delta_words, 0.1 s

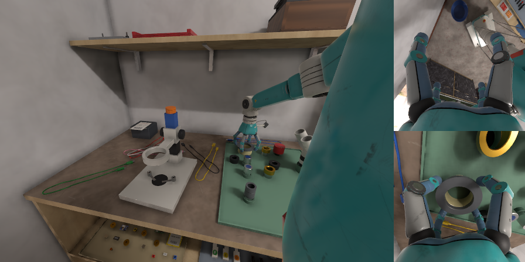R 242 362 628, 0 100 0, -59 0 -81, 83, tips 0 -49 123, 47 0 123, 0 47 123, -46 0 123. L -420 -143 -153, 3 100 -3, 36 2 93, 126, tips 0 73 123, 73 0 123, 0 -73 123, -73 0 123. Base. Head -53 24. Camera 403, 0 41 91, 100 0 0

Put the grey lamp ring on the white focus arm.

R right 0 close 20t500510500i487500499m500486499r513500499 L right 0 B500500500
